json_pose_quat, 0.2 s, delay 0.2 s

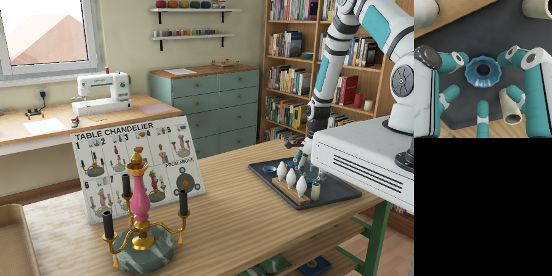R 502 -168 54, 0 0 -100, 9 -100 0, 70, tips 0 -43 146, 41 -13 147, 25 35 147, -25 35 147, -41 -13 147. Base. Camera -332 748 628, 82 -46 -34, -49 -87 -1
{"arm": {"position": [0.502, -0.168, 0.054], "rotation": [0.002, -0.999, -0.045, 0.000], "gripper": 0.070, "thumb": [0.000, -0.043, 0.146], "index": [0.041, -0.013, 0.147], "middle": [0.025, 0.035, 0.147], "ring": [-0.025, 0.035, 0.147], "little": [-0.041, -0.013, 0.147]}, "base": [0.000, 0.000, 0.000]}

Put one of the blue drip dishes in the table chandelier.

{"arm": {"position": [0.502, -0.169, 0.028], "gripper": 0.061, "thumb": [0.000, -0.040, 0.146], "index": [0.035, -0.011, 0.146], "middle": [0.021, 0.030, 0.146], "ring": [-0.021, 0.030, 0.146], "little": [-0.035, -0.011, 0.146]}}
